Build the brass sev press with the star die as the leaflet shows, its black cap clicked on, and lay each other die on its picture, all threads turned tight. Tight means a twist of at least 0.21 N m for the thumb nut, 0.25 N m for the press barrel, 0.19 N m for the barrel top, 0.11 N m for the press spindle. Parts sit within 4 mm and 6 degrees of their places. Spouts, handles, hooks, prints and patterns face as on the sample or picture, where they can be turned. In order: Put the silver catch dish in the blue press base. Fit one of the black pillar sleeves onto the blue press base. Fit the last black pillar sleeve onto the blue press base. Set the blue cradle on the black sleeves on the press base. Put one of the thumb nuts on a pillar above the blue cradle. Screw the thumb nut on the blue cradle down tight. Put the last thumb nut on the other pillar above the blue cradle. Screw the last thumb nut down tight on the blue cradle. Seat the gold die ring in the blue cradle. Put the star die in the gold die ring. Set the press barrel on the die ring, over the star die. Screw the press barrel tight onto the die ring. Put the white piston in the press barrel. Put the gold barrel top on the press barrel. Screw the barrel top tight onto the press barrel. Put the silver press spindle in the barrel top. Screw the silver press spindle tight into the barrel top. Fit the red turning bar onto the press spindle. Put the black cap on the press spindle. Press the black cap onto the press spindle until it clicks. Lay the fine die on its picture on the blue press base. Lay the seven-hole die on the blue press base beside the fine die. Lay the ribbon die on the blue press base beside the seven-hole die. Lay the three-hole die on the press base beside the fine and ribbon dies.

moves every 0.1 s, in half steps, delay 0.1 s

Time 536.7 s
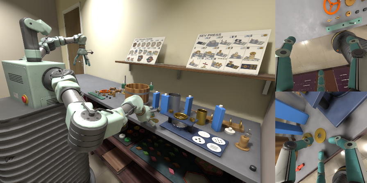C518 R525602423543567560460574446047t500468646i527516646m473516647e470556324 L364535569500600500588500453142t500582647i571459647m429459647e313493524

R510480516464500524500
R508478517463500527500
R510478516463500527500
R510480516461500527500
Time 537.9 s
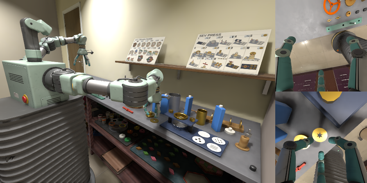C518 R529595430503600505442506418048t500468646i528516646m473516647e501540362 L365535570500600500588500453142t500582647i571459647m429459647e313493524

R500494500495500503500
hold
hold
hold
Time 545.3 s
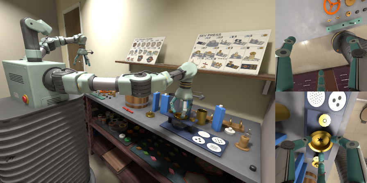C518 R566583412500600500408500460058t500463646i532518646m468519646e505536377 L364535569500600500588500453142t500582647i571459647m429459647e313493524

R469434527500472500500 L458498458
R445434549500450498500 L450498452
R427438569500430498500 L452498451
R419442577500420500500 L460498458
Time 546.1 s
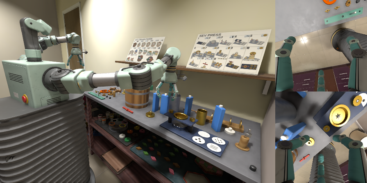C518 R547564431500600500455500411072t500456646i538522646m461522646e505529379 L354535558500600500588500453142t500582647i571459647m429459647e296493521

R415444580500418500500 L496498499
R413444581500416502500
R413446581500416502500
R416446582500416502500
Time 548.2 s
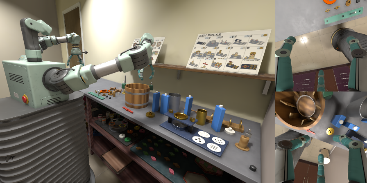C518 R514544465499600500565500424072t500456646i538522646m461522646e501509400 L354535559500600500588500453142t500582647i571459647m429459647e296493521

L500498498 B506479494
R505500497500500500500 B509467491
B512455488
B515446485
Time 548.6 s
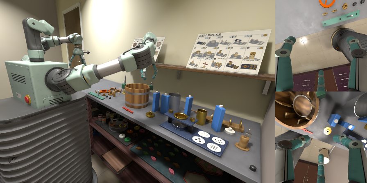C518 R520543462500600500564500423072t500456646i538522646m461522646e509509396 L362536558501600499588499452142t500582647i571459647m429459647e306493520

B517440483
R499498496 B518436482
B518433482
B518433481
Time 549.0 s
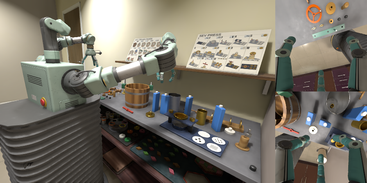C518 R548544448500600500560500420072t500456646i538522646m461522646e532509384 L395536551500600500585500448142t500582647i571459647m429459647e335493517

B518435482
B517439483
B515445485
B512454487
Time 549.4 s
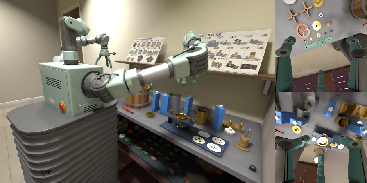C518 R577544432500600500556500417072t500456646i538522646m461522646e557509369 L429535543500600500582500443142t500582647i571459647m429459647e367493512

B510464489
B507475493
B504487496
hold
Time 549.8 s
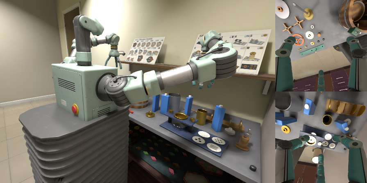C518 R593544422499600500553501415072t500456646i538522646m461522646e571509359 L448535537499600500581500441142t500582647i571459647m429459647e386493508

hold
hold
hold
hold
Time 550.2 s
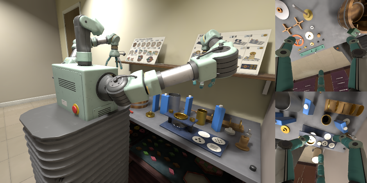C518 R593543422500600500553500415072t500456646i538522646m461522646e572509359 L449536537500600500581500441142t500582647i571459647m429459647e387493508

hold
hold
hold
R498500500
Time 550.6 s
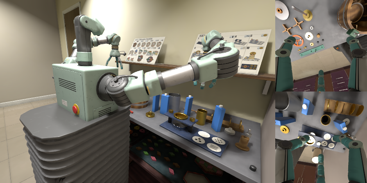C518 R594544421500600500553500415072t500456646i538522646m461522646e572509359 L450536537500600500580500441142t500582647i571459647m429459647e387493508

R508524508500498500500
R522554516500494500500
R534582523500492500500
R539594528500490500500
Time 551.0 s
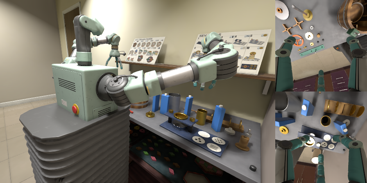C518 R595547422500600500554500416072t500456646i538522646m461522646e573511360 L450535537500600500580500441142t500582647i571459647m429459647e387493508

R539594528500492500500
R535586527502492498500
R527568521502494498500
R520552516502494498500
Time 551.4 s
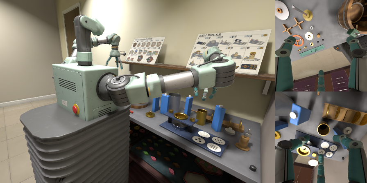C518 R603564427499600499558500419072t500456646i538522646m461522646e576520364 L450536537500600500580500441142t500582647i571459647m429459647e387493508

R510528508
hold
R498500500
hold
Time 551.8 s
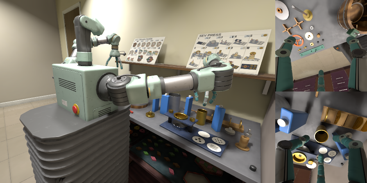C518 R606571430500600500560500420072t500456646i538522646m461522646e577523366 L450536537500600500580500441142t500582647i571459647m429459647e387493508

hold
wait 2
R500518498
R499540496
R499564496
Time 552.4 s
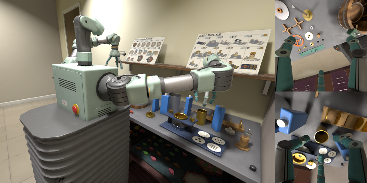C518 R606573430500600500560500420072t500456646i538522646m461522646e577524366 L450536537500600500580500441142t500582647i571459647m429459647e387493508

R499572496
R500566498
R500552498
R498530498 L498498498
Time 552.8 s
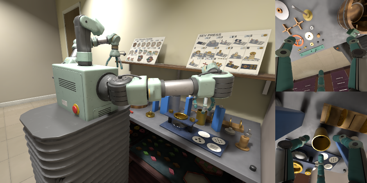C518 R606585429500600500560500420072t500456646i538522646m461522646e578530364 L450536537500600500580500441142t500582647i571459647m429459647e387493508

hold
hold
hold
Rt500504500i497498500m504499500
Rt500505500i496498500m504498500
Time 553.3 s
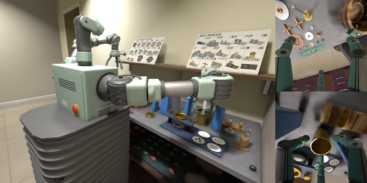C518 R606588429500600500560500420072t500456646i538522646m461522646e578532364 L450536537500600500580500441142t500582647i571459647m429459647e387493508

Ri496498500
Rt500505500i496498500m504498500
Rt500505500i496498500m504498500
Ri496498500
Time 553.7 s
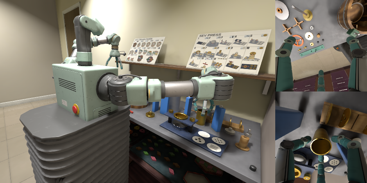C518 R606588429500600500560500420062t500462646i534520646m466520646e578532364 L450536537500600500580500441142t500582647i571459647m429459647e387493508

Rt500504500i496498500m504498500
Rt500499500i496498500m504498500
Rt500499500i496498500
Rt500501500i500499500m499500500
Rt500510498i490494497m510494497
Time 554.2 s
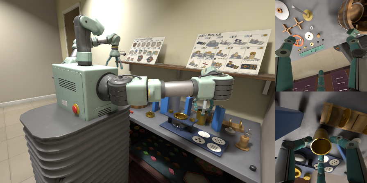C518 R606588429500600500560500420055t500463647i530518647m470518646e578532364 L450536537500600500580500441142t500582647i571459647m429459647e387493508

Rt500518495i480488492m520489493
Rt500523492i472484487m527485488
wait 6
R493472495500494500500
R484446491500486500500
R470414486500470500500
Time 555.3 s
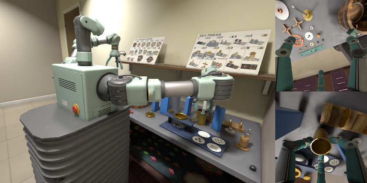C518 R606588429500600500561500421050t500466646i529517646m472517646e578532364 L450536537500600500580500441142t500582647i571459647m429459647e387493508

R452398478500454500500
R436394471500438500500
R425402466500426500500
R416418463500418500500
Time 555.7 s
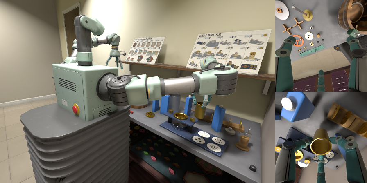C518 R599573426500600500578500437050t500466646i529517646m472517646e577524359 L450536537500600500580500441142t500582647i571459647m429459647e387493508

R411434460500416500500
R407452459498414500500
R407468459498416500500
R411486460498420500500
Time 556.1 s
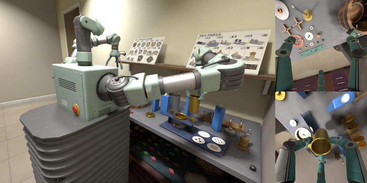C518 R585561420501600501598500482050t500466646i529517646m472517646e574518351 L450536537500600500580500441142t500582647i571459647m429459647e387493508

R418498463500428502500
R434504470500442502500
R448506477500456502500
R468502487500474500500
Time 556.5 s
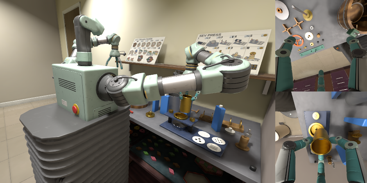C518 R570560413500600500596500527050t500466646i529517646m472517646e573519345 L450536537500600500580500441142t500582647i571459647m429459647e387493508

R484500493
R495496497500496500500
hold
hold
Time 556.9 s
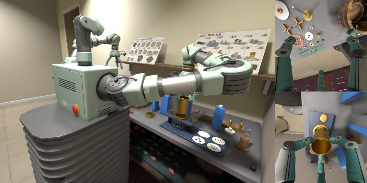C518 R567561412500600500593500538050t500466646i529517646m472517646e573519343 L450536537500600500580500441142t500582647i571459647m429459647e387493508

hold
hold
R496510501
R496524501498500502500
R496530499
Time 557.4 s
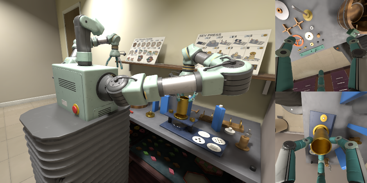C518 R567562412500600500592500538050t500466646i529517646m472517646e573520343 L450536537500600500580500441142t500582647i571459647m429459647e387493508

R496524499
R496518499
R496514499
R498508498
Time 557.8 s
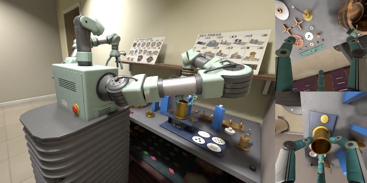C518 R566568412499600499592501538050t500466646i529517646m472517646e573522343 L450536537500600500580500441142t500582647i571459647m429459647e387493508

R498502498
hold
hold
hold
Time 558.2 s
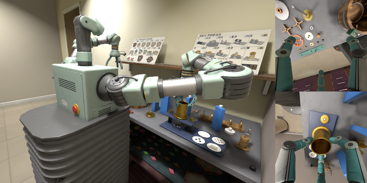C518 R566569412499600500592501538050t500466646i529517646m472517646e573523343 L450536537500600500580500441142t500582647i571459647m429459647e387493508

R498500498500532500500t500520493i476486490m523487490
R498504498500566500500t500519493i478487490m522488491
R498504498500604500500t500518493i479488491m521488491
R498504498500628500500t500517494i479489492m520489492
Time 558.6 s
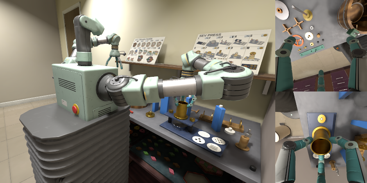C518 R566569412499600500597501524051t500466646i529517646m472517646e574524343 L450536537500600500580500441142t500582647i571459647m429459647e387493508

R498504498498644500500t500516494i480489492m519489492
R498504498498650500500t500516495m518489493
R498504498500650500500t500515495i480490493
R498502498500650500500
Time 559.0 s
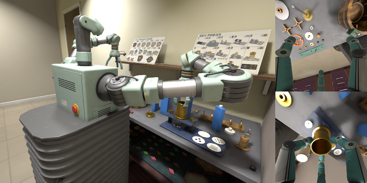C518 R566569412499600500578501438051t500467646i529517646m472518646e574526343 L450536537500600500580500441142t500582647i571459647m429459647e387493508

R498502498500650500500
R498504498500652502500
R498504498500652500500
R498502498500652500500
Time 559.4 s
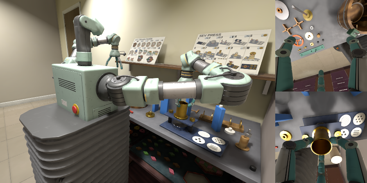C518 R566569412500600501501501400051t500467646i529517646m472517646e575528344 L450536537500600500580500441142t500582647i571459647m429459647e387493508

R498502500500650500500
R498504500500650500500i481490493m517489493
R498504498500650500500
R498504498500650500500
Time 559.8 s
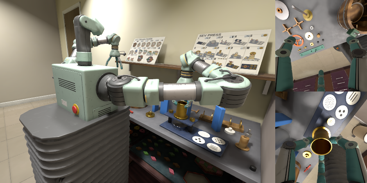C518 R566569412501600500423501437051t500466646i529517646m472517646e575531345 L450536537500600500580500441142t500582647i571459647m429459647e387493508

R500502498500650500500e503512505
R500502498500650500500
R500502498500652500500
R498504498500652500500
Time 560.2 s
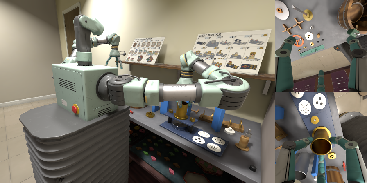C518 R566569412501600500402501520051t500466646i529517646m472517646e576532346 L450536537500600500580500441142t500582647i571459647m429459647e387493508

R498504498500652500500
R498504498500650500500
R500502498500650500500
R500502498500648500500
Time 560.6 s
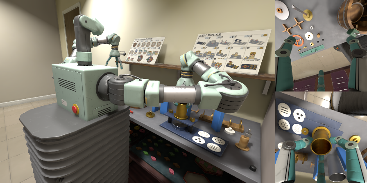C518 R566570412501600500455501589051t500466646i529517646m472517646e576535347 L450536537500600500580500441142t500582647i571459647m429459647e387493508

R498502498500632500500
R498502498500608500500
R498502498498568500500
R498502498498534500500
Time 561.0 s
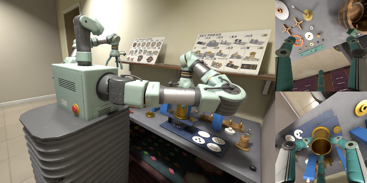C518 R566570412500600500522500598051t500466646i529517646m471517646e577539348 L450536537500600500580500441142t500582647i571459647m429459647e387493508

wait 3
R498502498500500500500t500508498i490495497m509495497
R498498500t500499500i499500500m501500500
Rt500498500i501501500m499501500
R498496500500494500500t500497500i502501500m498501500
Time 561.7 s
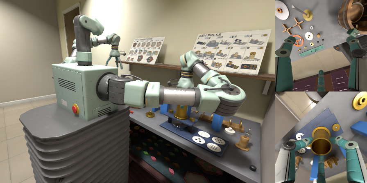C518 R566570412500600499536501593052t500466646i529518646m471517646e577539349 L450536537500600500580500441142t500582647i571459647m429459647e387493508

R498494498500470500500t500497500i503502500m497502500
R498490498502440500500
R498492498502404500500i503501500m498501500e496474493
R498494498500378500500t500499500m498501500e496468493
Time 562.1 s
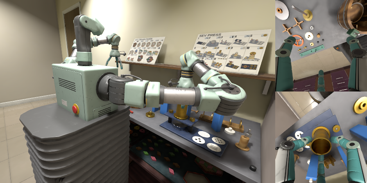C518 R566569412500600499528501596058t500462646i532519646m468519646e577538349 L450536537500600500580500441142t500582647i571459647m429459647e387493508

R498496498500364500500t500499500
R498496498500358500500t500499500i501500500
R498498498500356500500t500499500
R498498498500356500500
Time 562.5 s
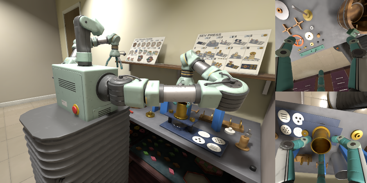C518 R566569412500600500449500586062t500461646i534520646m466520646e576534347 L450536537500600500580500441142t500582647i571459647m429459647e387493508

R498498498500356500500
R498496498500356500500
R500496498502356500500
R498496498500356500500
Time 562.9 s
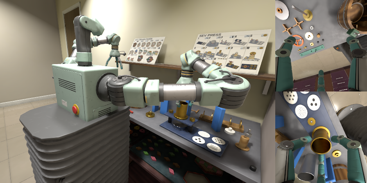C518 R566569412500600500401500517063t500460646i534520646m466520646e575531346 L450536537500600500580500441142t500582647i571459647m429459647e387493508

R498498498500358500500
R498498498500358500500
R498498500500356500500
R500498498500356500500
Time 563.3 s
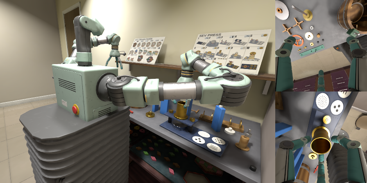C518 R566569412500600500423500437063t500460646i534520646m466520646e575529345 L450536537500600500580500441142t500582647i571459647m429459647e387493508

R498496500502356500500
R498498498500356500500
R498498498500356500500
R498498498500356500500
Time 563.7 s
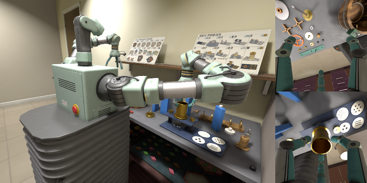C518 R566569412500600500497500400063t500460646i534520646m466520646e574527344 L450536537500600500580500441142t500582647i571459647m429459647e387493508

R498496498500356500500
R500496498500356500500
R498496498500356500500e498484498
R498498498500356500500
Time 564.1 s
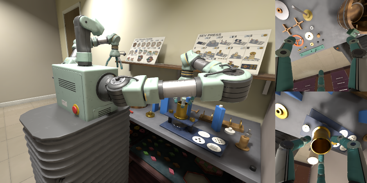C518 R566569412500600500574500433063t500460646i534520646m466520646e574525344 L450536537500600500580500441142t500582647i571459647m429459647e387493508

R498498500500356500500
R498498498500360500500
R498496500500376500500
R498496498500398500500
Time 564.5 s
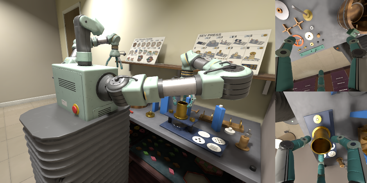C518 R566569412500600500599500512063t500460646i534520646m466520646e574523343 L450536537500600500580500441142t500582647i571459647m429459647e387493508

R498498498500436500500
hold
hold
hold
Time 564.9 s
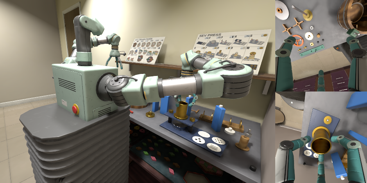C518 R566569412500600500583500555063t500460646i534520646m466520646e573522343 L450536537500600500580500441142t500582647i571459647m429459647e387493508

R500496498500500500500
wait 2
R498498500t500504500i497498500m503498500
Ri496498500
Rt500504500
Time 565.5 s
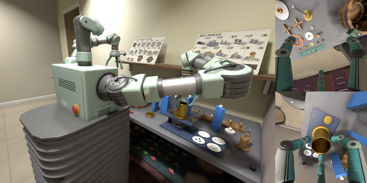C518 R566569412500600500583500556062t500461646i534519646m467520646e573522343 L450536537500600500580500441142t500582647i571459647m429459647e387493508

Rt500504500i496498500m503498500
Rt500504500i496498500
Rt500499500i501500500m503498500
Rt500505499i494496499m506496499
Rt500511497i486492495m513492496
Rt500517495i480489492m519489493
hold
R498498498500504500500t500515495
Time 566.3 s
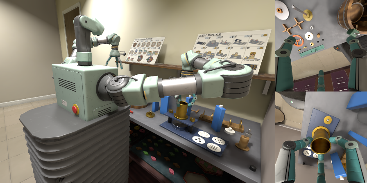C518 R566569412500600500583500556051t500466646i529517646m471517646e573522343 L450536537500600500580500441142t500582647i571459647m429459647e387493508

R498502498500528500500
R498506498500560500500
R498506498500596500500
R498506498500622500500
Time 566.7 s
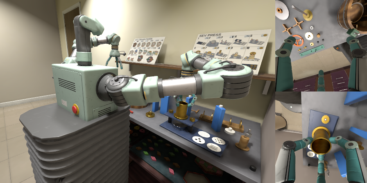C518 R566569412500600500593500538051t500467646i529517646m471517646e573523343 L450535537500600500580500441142t500582647i571459647m429459647e387493508

R500506498500638500500e502508502
R500504498500644500500
R500504498500644500500
R498506498500644500500
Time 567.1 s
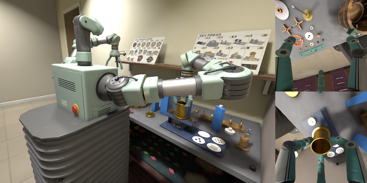C518 R566569412500600500595500470051t500467646i529517646m471517646e574524343 L450536537500600500580500441142t500582647i571459647m429459647e387493508

R498506498500646500500
R498504498500646500500
R498504498500646500500
R498506498500644500500
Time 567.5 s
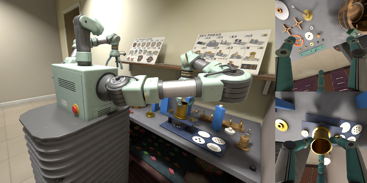C518 R566569412500600500530500405051t500467646i529517646m471518646e574526344 L450536537500600500580500441142t500582647i571459647m429459647e388493508

R498506498500644500500
R498504498500644500500
R498504498500646500500
R498504498500646500500e503512503
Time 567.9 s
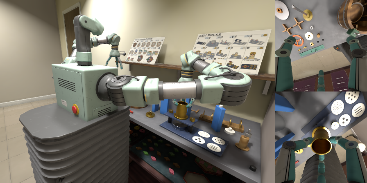C518 R566569412500600500448500415051t500467646i530517646m472518646e575528344 L450536537500600500580500441142t500582647i571459647m429459647e388493508

R498504498500646500500
R498504498500644500500
R498504498500644500500
R498504498500644500500
